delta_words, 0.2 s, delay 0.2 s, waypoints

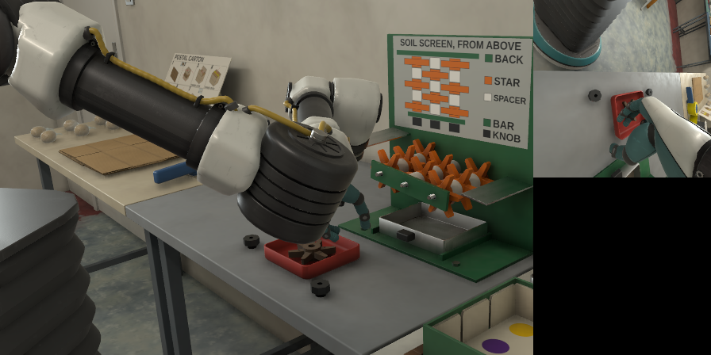R 102 386 933, 43 88 21, -88 36 33, 40, tips 15 19 125, 24 74 125, 6 74 125, -10 40 67, -21 39 60. Base. Camera 480, -2 30 95, 100 8 0

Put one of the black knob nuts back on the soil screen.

R left 46 down 28 near 43 tipnear 9 cw 8 tipleft 24 open 1t500499500m500500500r500499499l500500499 B500500500
